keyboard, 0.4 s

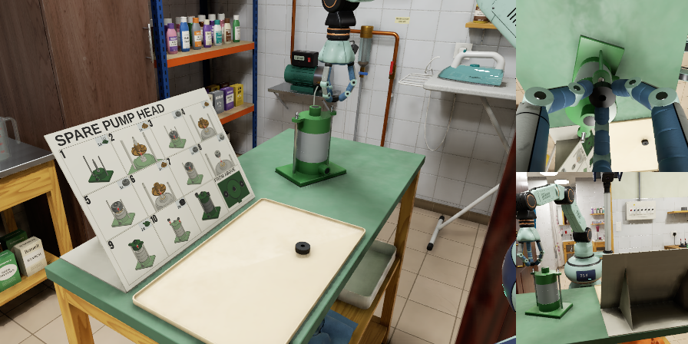R 211 278 1112, 1 100 -1, 33 -1 -95, 24, tips 0 -20 146, 18 10 146, -17 10 146. Base. Camera 1296, 0 42 91, 100 -1 0

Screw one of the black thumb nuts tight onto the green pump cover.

> a2 f12 w1 x15
